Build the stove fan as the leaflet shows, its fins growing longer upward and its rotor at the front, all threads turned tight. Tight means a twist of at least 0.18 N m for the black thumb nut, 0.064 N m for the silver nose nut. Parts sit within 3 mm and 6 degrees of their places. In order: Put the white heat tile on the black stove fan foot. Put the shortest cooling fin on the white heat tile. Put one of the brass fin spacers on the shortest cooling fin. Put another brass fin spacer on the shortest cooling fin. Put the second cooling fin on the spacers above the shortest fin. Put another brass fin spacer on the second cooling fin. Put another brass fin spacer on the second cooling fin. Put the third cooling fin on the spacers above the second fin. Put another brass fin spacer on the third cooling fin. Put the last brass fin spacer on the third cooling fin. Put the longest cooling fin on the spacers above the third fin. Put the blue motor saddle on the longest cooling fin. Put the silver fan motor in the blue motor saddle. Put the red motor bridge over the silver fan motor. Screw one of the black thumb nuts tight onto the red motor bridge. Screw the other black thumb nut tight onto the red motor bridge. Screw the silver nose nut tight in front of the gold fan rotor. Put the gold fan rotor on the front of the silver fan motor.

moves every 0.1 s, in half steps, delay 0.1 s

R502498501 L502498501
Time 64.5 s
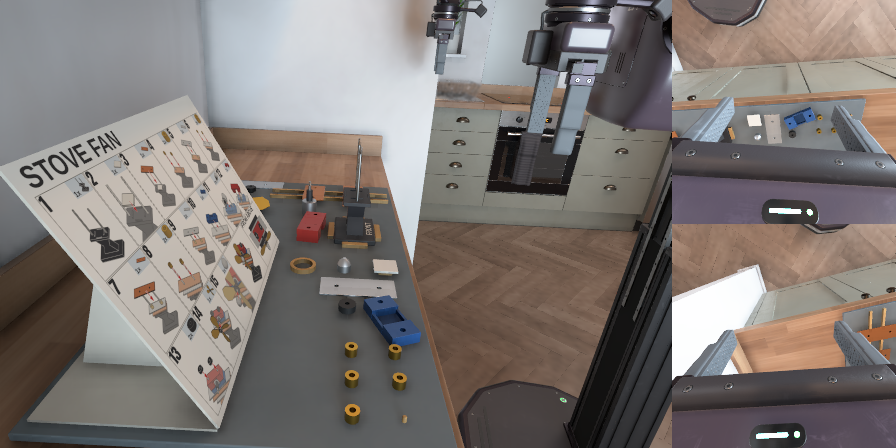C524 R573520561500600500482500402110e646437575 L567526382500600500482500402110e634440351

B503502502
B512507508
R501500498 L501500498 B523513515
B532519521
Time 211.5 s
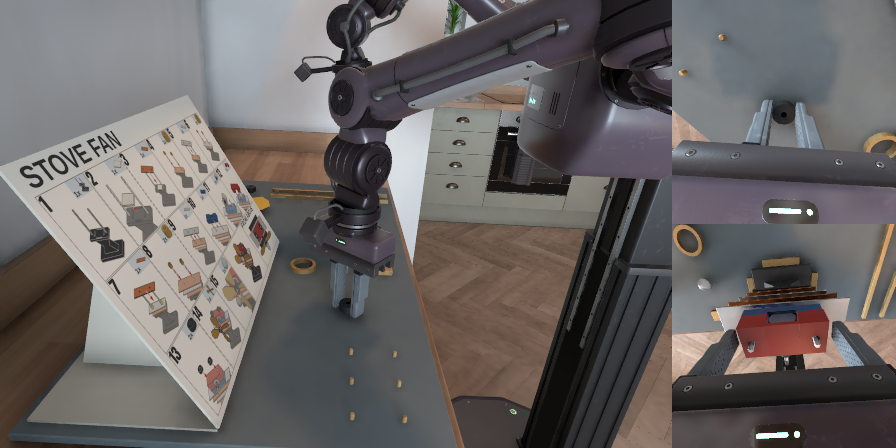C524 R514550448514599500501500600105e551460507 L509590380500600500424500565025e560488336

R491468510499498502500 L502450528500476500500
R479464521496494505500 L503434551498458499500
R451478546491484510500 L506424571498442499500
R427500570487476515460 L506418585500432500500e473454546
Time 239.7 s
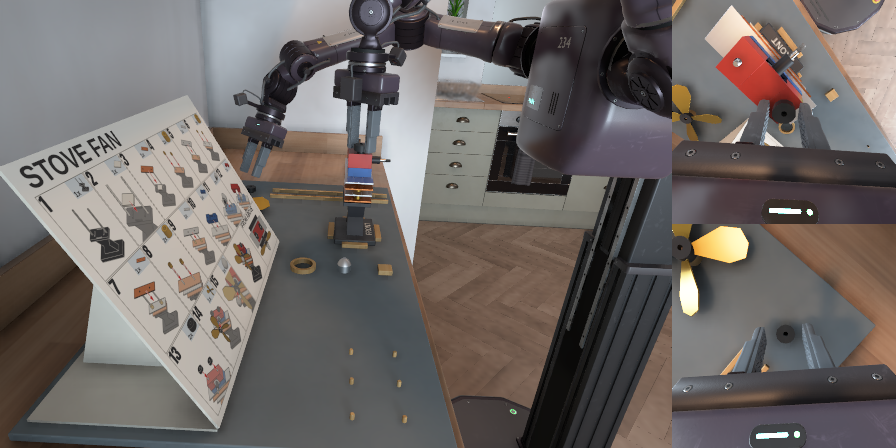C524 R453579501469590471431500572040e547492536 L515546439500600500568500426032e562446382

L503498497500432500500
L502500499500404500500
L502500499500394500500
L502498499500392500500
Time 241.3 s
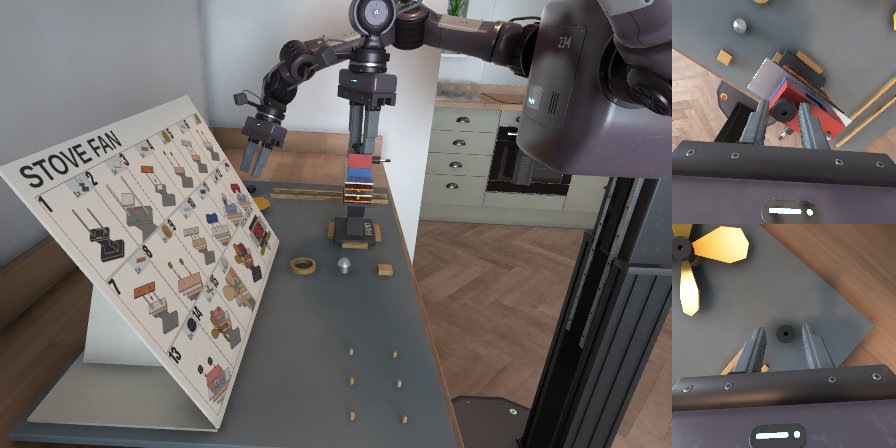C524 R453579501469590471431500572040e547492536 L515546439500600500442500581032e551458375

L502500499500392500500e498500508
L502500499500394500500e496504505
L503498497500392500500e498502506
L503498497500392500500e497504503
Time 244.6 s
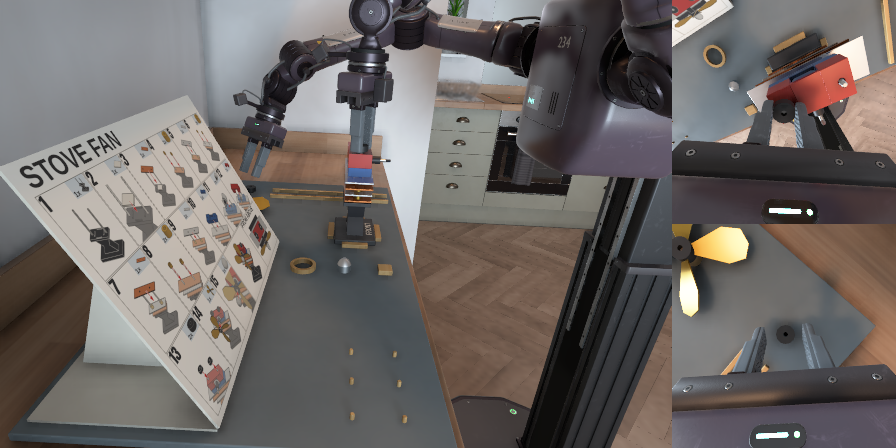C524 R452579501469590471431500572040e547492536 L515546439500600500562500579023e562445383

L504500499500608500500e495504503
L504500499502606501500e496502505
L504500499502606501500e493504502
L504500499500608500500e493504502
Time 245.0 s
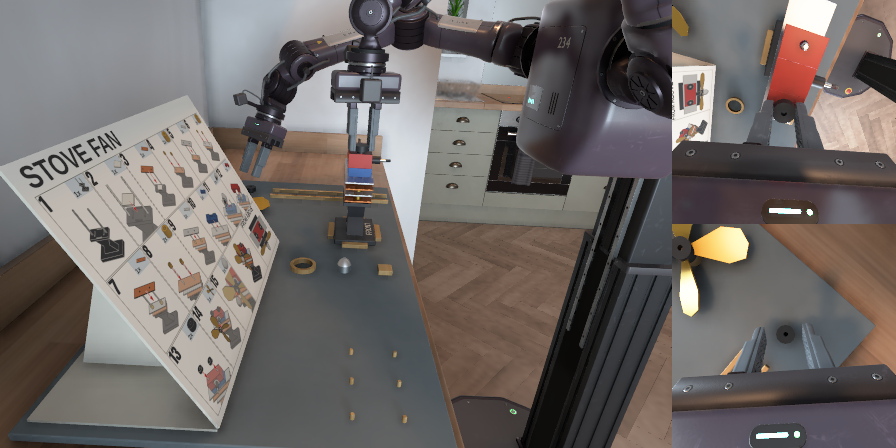C524 R452579501469590471431500572040e547492536 L515546439500600500598500518023e563445383

L502500499500608500500e495504503
L502500499502606501500e495506503
L502500499502582501500
L502500499500540500500
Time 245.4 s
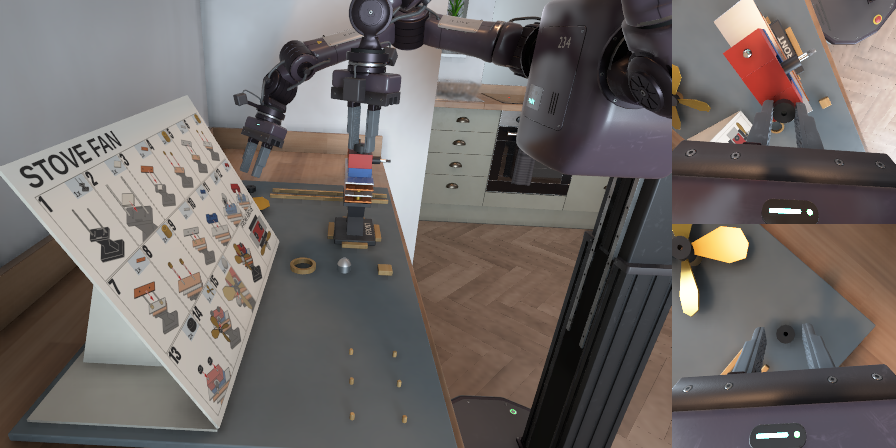C524 R453579501469590471431500572040e547492536 L515546439500600500576500435023e562445383

hold
hold
L502500499502500501510
L502500499502500501509
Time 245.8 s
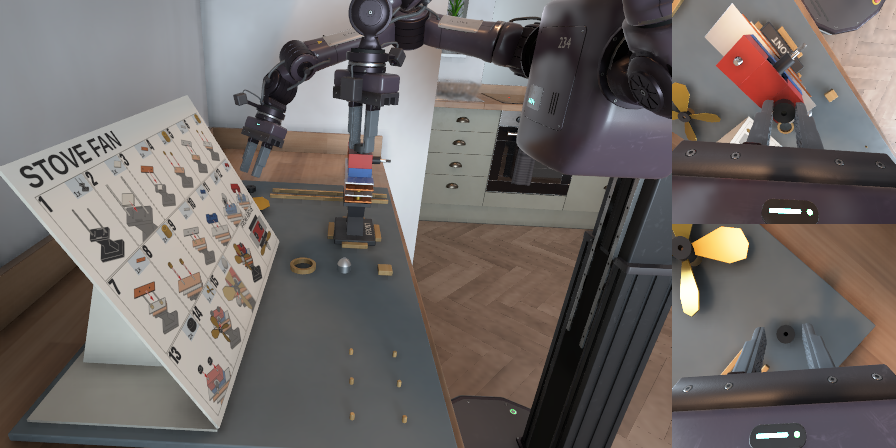C524 R453579501469590471431500572040e547492536 L515546439500600500569500428023e563444384

hold
hold
hold
hold
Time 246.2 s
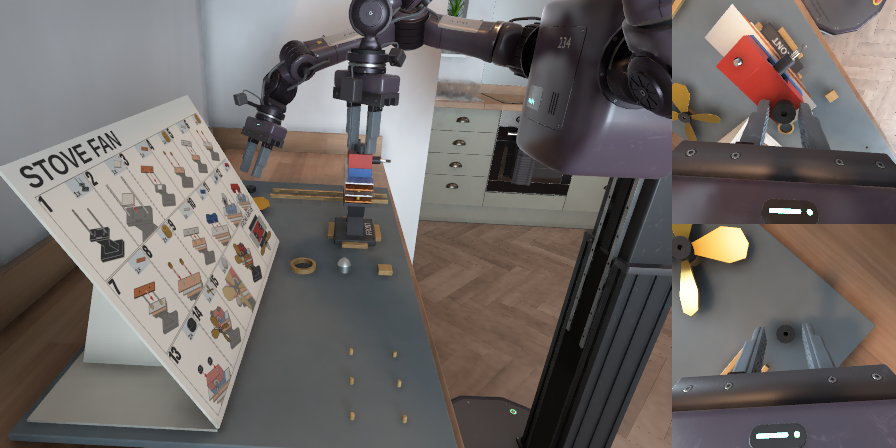C524 R453579501469590471431500572040e547492536 L515546439500600500569500428032e563445383

L503498497500492500500
L503498497500450500500
L502498499500406500500
L502500499500388500500
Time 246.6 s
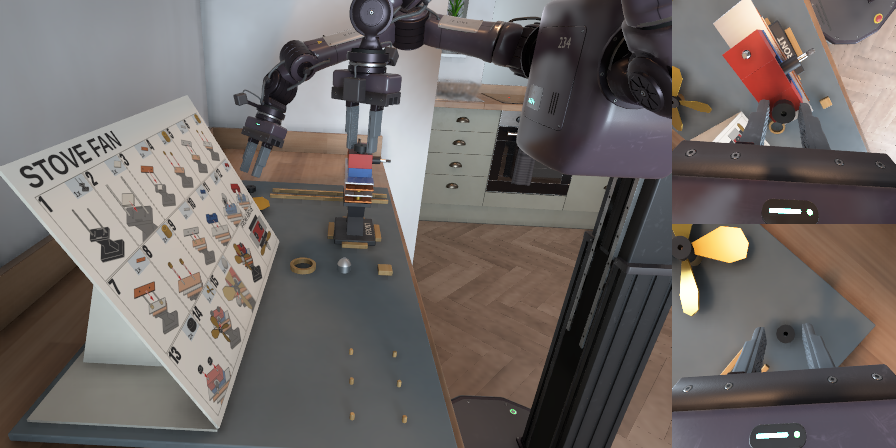C524 R453579501469590471431500572040e547492536 L515546439500600500580500440032e562445382

L503500497500384500500
L503500497500384500500
L502498499500386500500
L502498499500384500500
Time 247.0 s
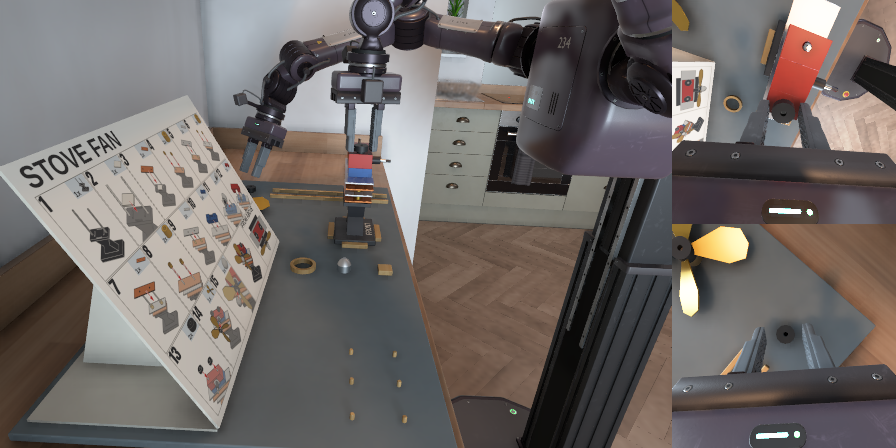C524 R452579501469590471431500572040e547492536 L515546439500600500594500533032e557451378

L502500499500384500500
L503500497500384500500e481524494
L503500497500384500500
L502498499500384500500e491510502
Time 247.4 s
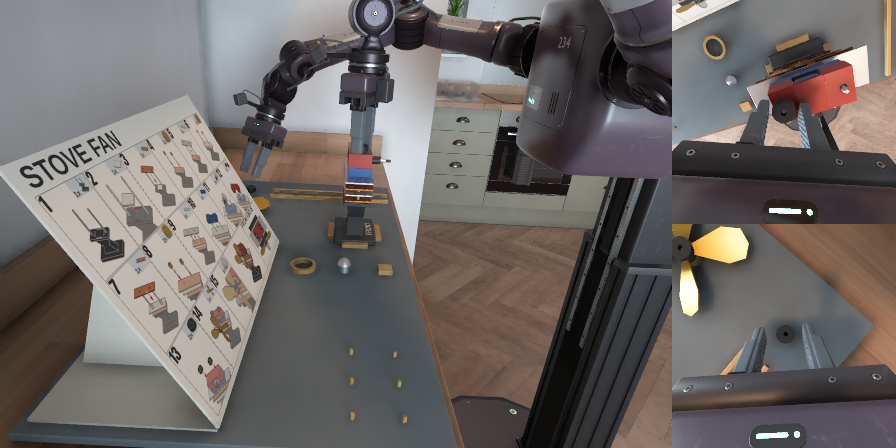C524 R452579501469590471431500572040e547492536 L515546439500600500533500594032e552457375

L502498499500384500500e497504503
L502498499500384500500e500498506
L502500499500384500500e497504503
L502500499500384500500e496502505
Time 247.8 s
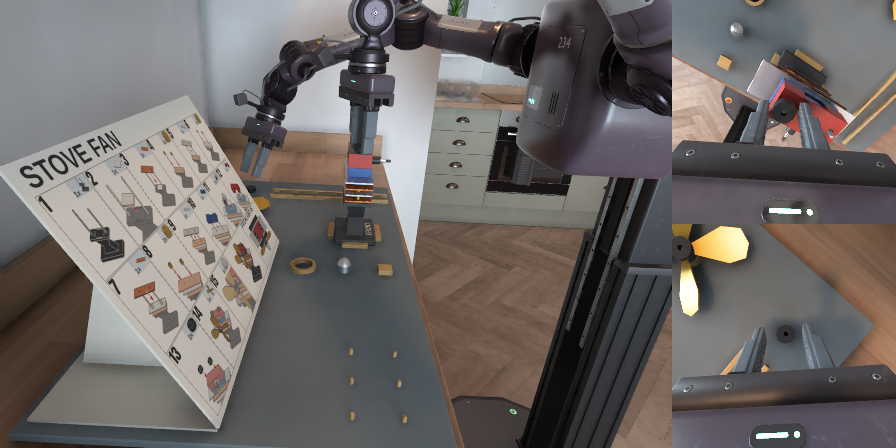C524 R453579501469590471431500572040e547492536 L515546439500600500457500590032e552458375

R502500499 L503498497500384500500e496502505
R502510499 L503498497500384500500e498500506
R504522499 L502500499500384500500e500498506
R504534499 L504500499500384500500e496502505
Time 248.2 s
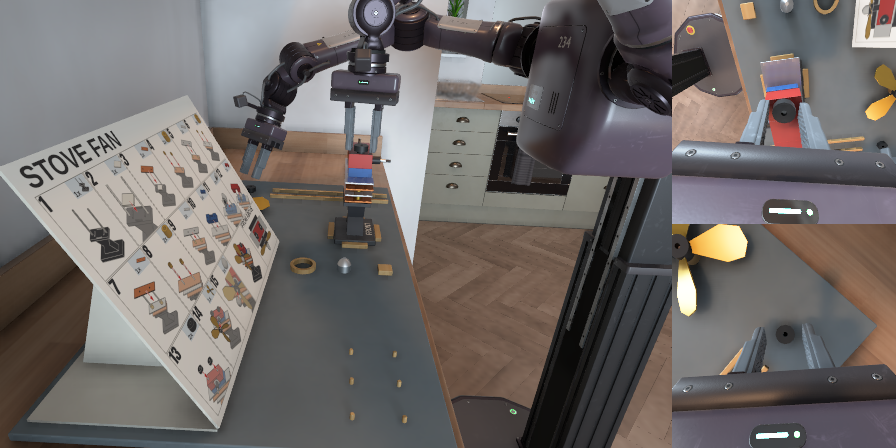C524 R452581501469590471431500572040e547492536 L515546439500600500401500513032e551458375

R502540499 L504498499500384500500e497504503
R502532499 L502498499500384500500e497506503
R502518499500500500460 L501498496500392500481e496506501
L503500497502434501500
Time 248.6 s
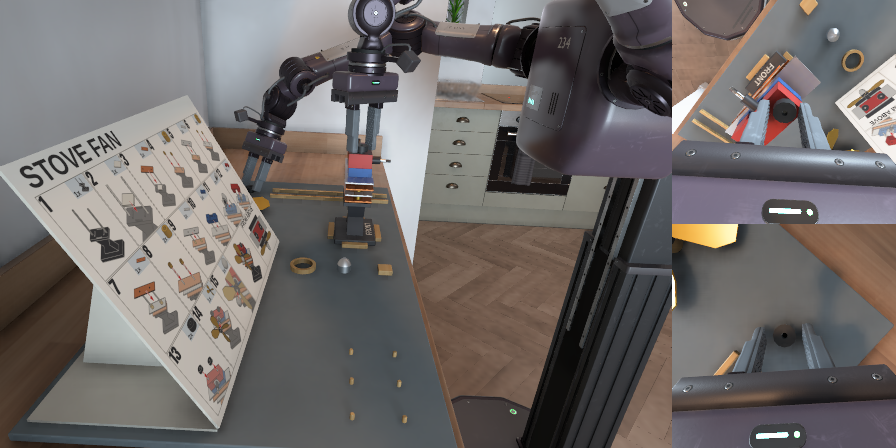C524 R453588501469591471431500572040e545497535 L515546439500600499420500440032e551458375

L505500497502478501500
L503500497500496500500
R504498499
hold
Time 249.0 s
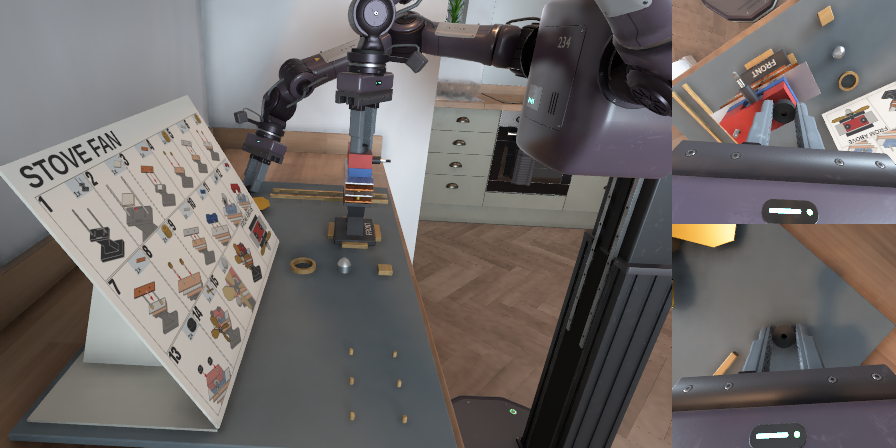C524 R452589501469590470431500572025e545497535 L515546439500600500442500419024e551459375

L502498499500508500500
L502498499500546500500e507488512
L502498499500586500500
L502498499500604500500
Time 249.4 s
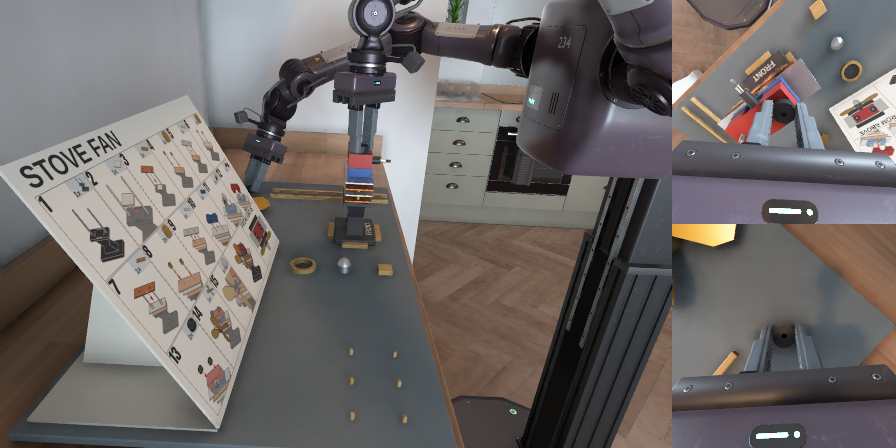C524 R453589501469590470431500572025e545497535 L515546439500600500424500435024e552458375

L502498499500608500500e514476517
L504498499500608500500
L504498499500606500500
L504498499500606500500e517480520
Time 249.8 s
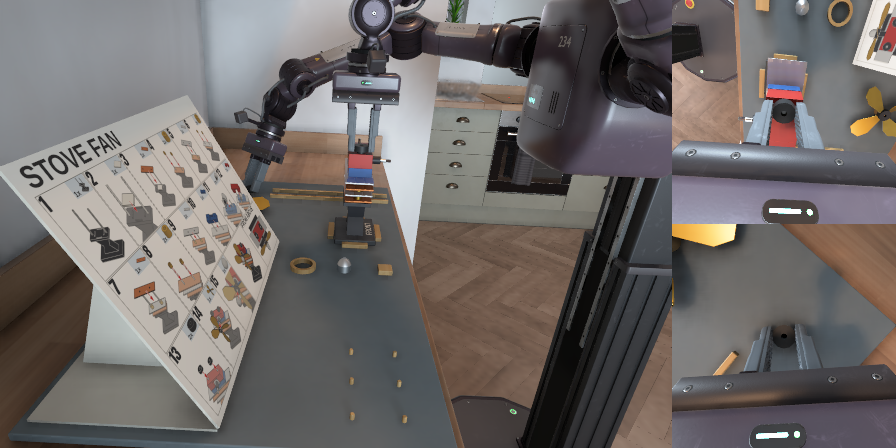C524 R453589501469591470431500572025e545497535 L515546439500600500401500511024e555453377

L504498499499608502500
L504498499499608502500
L502500499500608500500e518480524
L502500499500608500500
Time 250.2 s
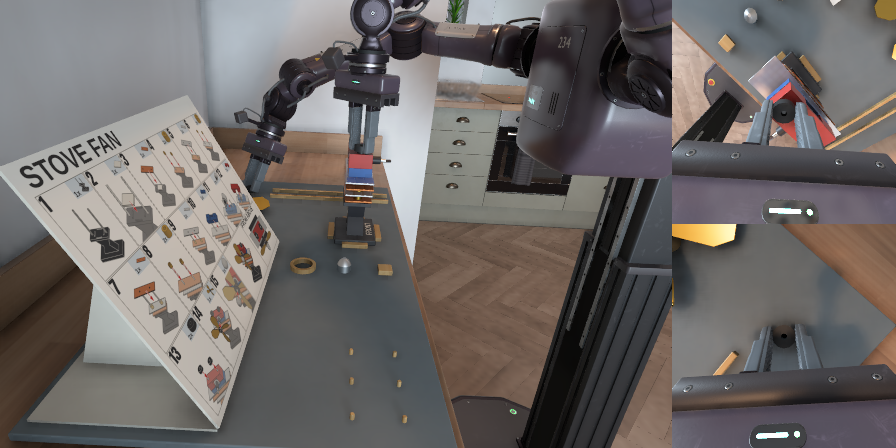C524 R452589501469590470431500572025e545497535 L515546439500600500440500580024e559448380

L502498499499608502500e505494512
L502498499500608500500e494506500
L502498499500608500500
L502498499500606500500e496500505
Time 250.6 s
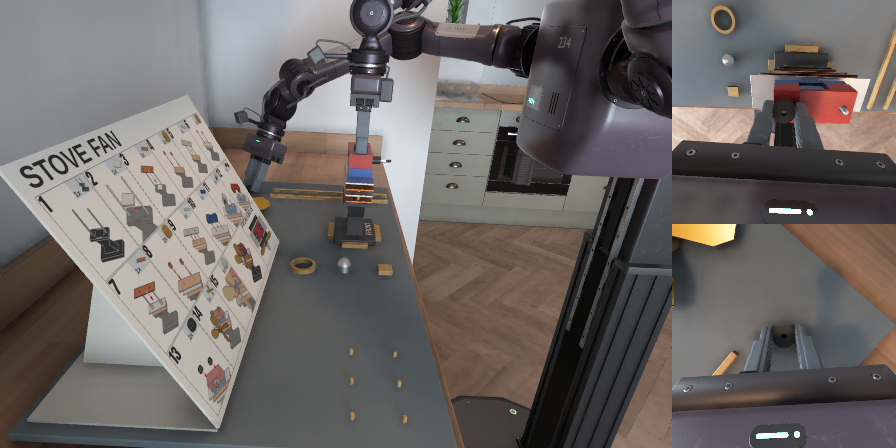C524 R453589501469591471431500572025e545497535 L515546439500600500518500598023e562446383

L502498499500608500500e490508497
L502498499500608500500
L502500499500608500500e498502506
L504500499500608500500e490508499
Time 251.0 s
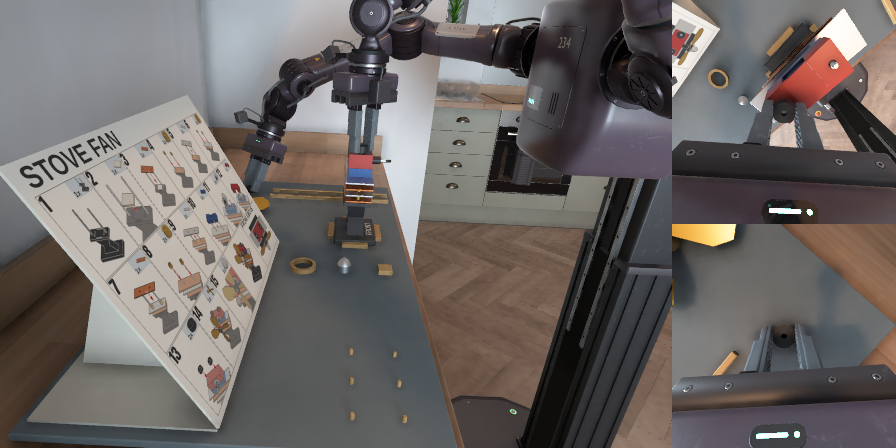C524 R453589501469591471431500572025e545497535 L515546439500600500578500563023e563445383

L504500499500610500500
L504500499500610500500e498500506
L504500499500608500500e490508499
L504500499500608500500e494504505
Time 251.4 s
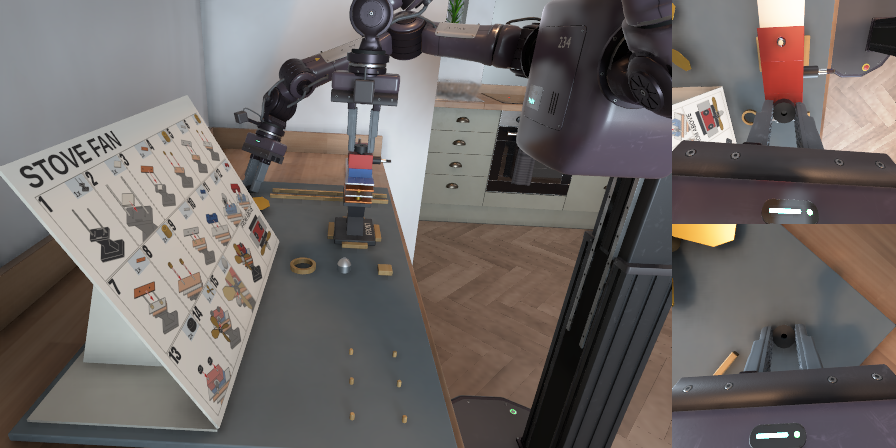C524 R452589501469590470431500572025e545497535 L515546439500600500597500476023e563445383

L504500499501604498500e496502507
L504500499501566498500
L503500497500526500500
hold
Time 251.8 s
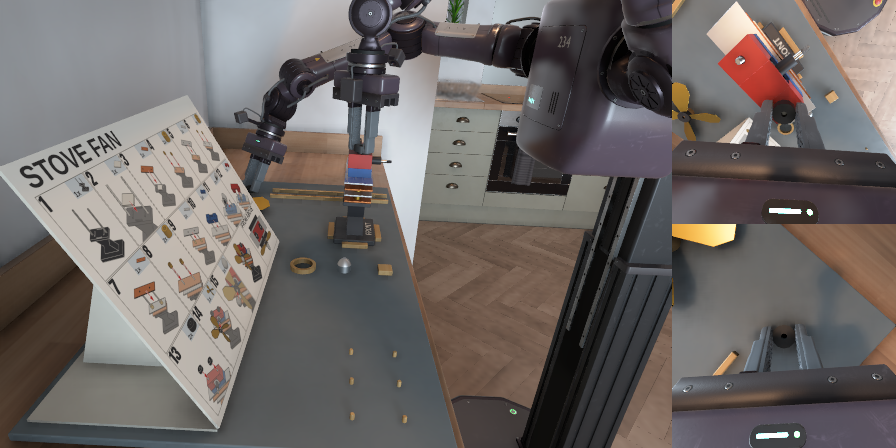C524 R452589501469590470431500572025e545497535 L515546439500600500570500428025e562445383

hold
L503498497500530500500
L503498497500554500500
L505498497500540500500
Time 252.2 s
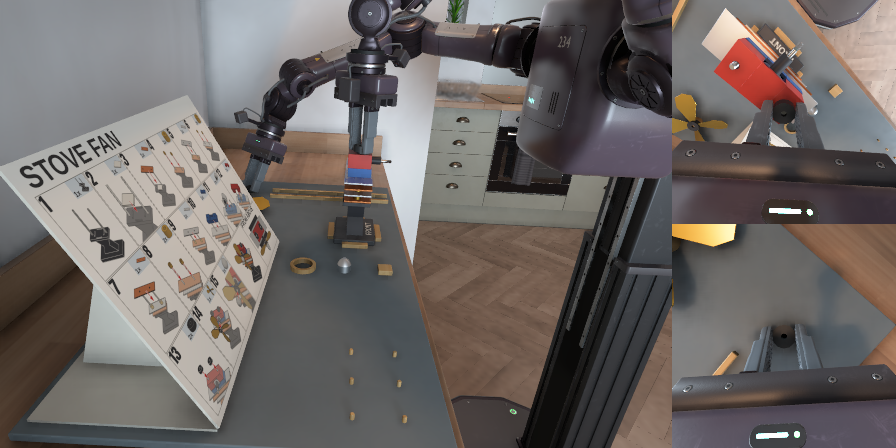C524 R452589501469590470431500572025e545497535 L515546439500600500556500417024e563444384

hold
hold
L505498497500504500513
hold
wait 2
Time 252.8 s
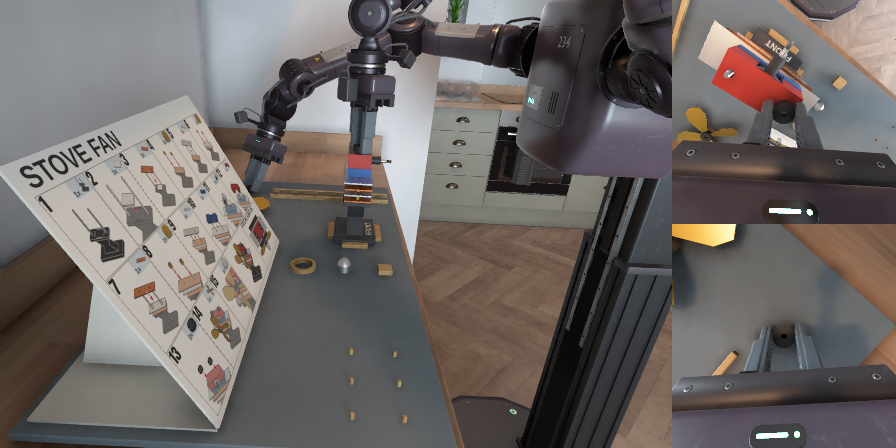C524 R452589501469590470431500572025e545497535 L515546439500600500547500412023e564443385

hold
hold
L501500498
hold
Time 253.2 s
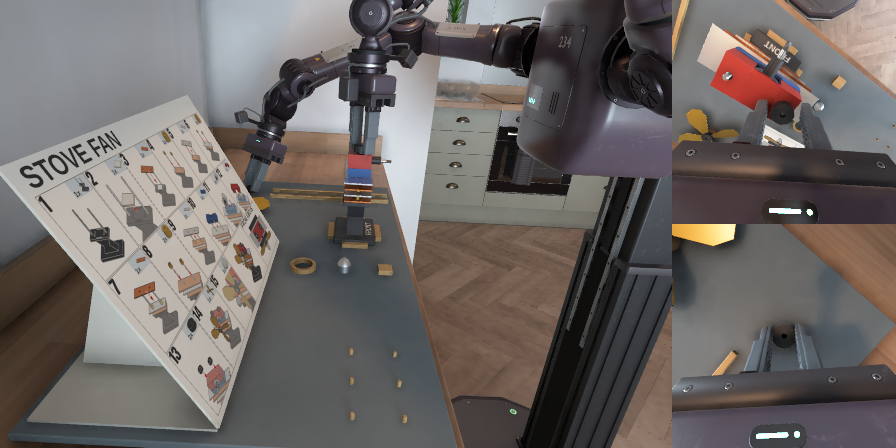C524 R453589501469591470431500572025e545497535 L515546439500600500546500411036e564443385

hold
hold
R503488497 L502488499
R511474493502496501500 L503476497500498500500
R531454480502490501500 L503468490500488500500
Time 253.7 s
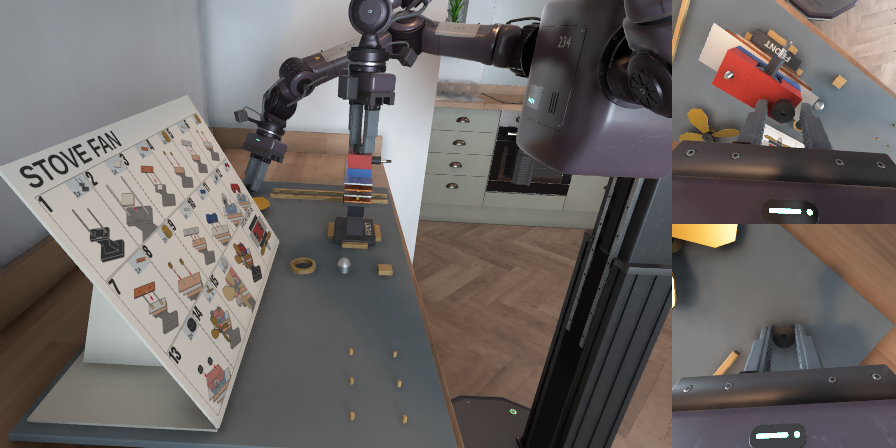C524 R453588501470591470431500572025e545497535 L515545439500600500546500411036e564443385

R554438466502482499500 L501468484500476500500
R573428453502474499500 L500482473500456500500
R586428443503468497500 L498496464500440500500e479524460
R592428438501466496500 L498508460500430500500e472532454
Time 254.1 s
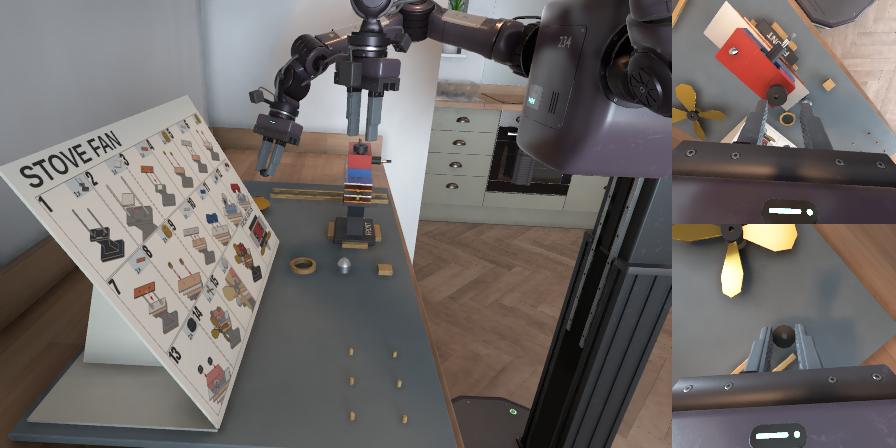C524 R465574493474591468420499560025e550487541 L514540435500600500567500426036e566442381

R592428438501466496500 L496512459500428500500
R594430439501466498500 L497514461500428500500
R596430439499466498500 L498516464500428500500
R596432439499466498500 L498520464500428500500
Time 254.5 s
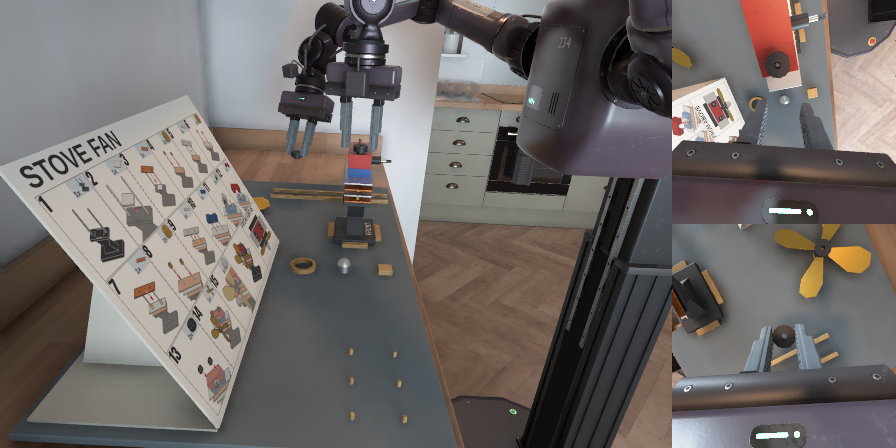C524 R485559480484592463408499538025e558477546 L513543427500600500596500473036e562448372

R596434437498464499500 L498522464500428500500
R597438435496466499500e519468499 L498524466500428500500
R594444439496468499500 L499524468500428500500
R575458452496474499500 L499526468500428500500
